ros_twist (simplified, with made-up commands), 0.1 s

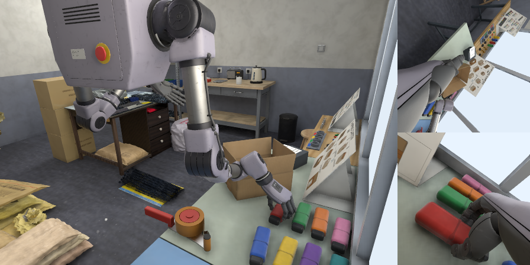R 301 -441 28, 9 -1 -100, -10 -99 0, 44, tips 15 17 124, 23 76 125, 5 75 125, -13 75 122, -34 73 109. L 461 82 469, -5 -96 27, -42 26 87, 29, tips 55 -104 74, 30 -143 97, 5 -153 102, -20 -147 95, -44 -122 85. Base. Camera -518 -530 646, 83 44 -35, 46 -89 -3

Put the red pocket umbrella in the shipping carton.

right_twist: {linear: {x: -0.001, y: 0.001, z: 0.105}, angular: {x: 0.00, y: 0.00, z: 0.00}}
right_gripper: {position: 0.029}
right_thumb: {thumb_x: 0.000, thumb_y: 0.000, thumb_z: 0.000}
right_index: {index_x: 0.000, index_y: 0.000, index_z: 0.000}
right_middle: {middle_x: 0.000, middle_y: 0.000, middle_z: 0.000}
right_ring: {ring_x: 0.000, ring_y: 0.000, ring_z: 0.000}
right_little: {little_x: 0.000, little_y: 0.000, little_z: 0.000}
left_twist: {linear: {x: 0.000, y: 0.000, z: 0.000}, angular: {x: 0.00, y: 0.00, z: 0.00}}
left_gripper: {position: 0.029}
left_thumb: {thumb_x: 0.000, thumb_y: 0.000, thumb_z: 0.000}
left_index: {index_x: 0.000, index_y: 0.000, index_z: 0.000}
left_middle: {middle_x: 0.000, middle_y: 0.000, middle_z: 0.000}
left_ring: {ring_x: 0.000, ring_y: 0.000, ring_z: 0.000}
left_little: {little_x: 0.000, little_y: 0.000, little_z: 0.000}
cmd_vel: {linear: {x: 0.000, y: 0.000}, angular: {z: 0.00}}
